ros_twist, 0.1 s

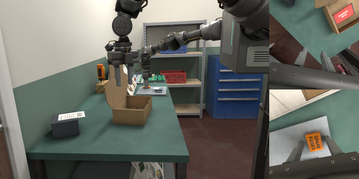R 605 -566 29, 0 0 -100, 1 -100 0, 66. L 544 249 241, 1 0 -100, -71 -71 0, 40. Base. Camera 328 951 396, 24 -94 -24, -97 -23 -4

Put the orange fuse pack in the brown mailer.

right_twist: {linear: {x: -0.002, y: 0.005, z: 0.000}, angular: {x: -0.02, y: -0.03, z: 0.00}}
right_gripper: {position: 0.058}
left_twist: {linear: {x: 0.000, y: 0.000, z: 0.000}, angular: {x: 0.00, y: 0.00, z: 0.00}}
left_gripper: {position: 0.040}
cmd_vel: {linear: {x: 0.000, y: 0.000}, angular: {z: 0.00}}
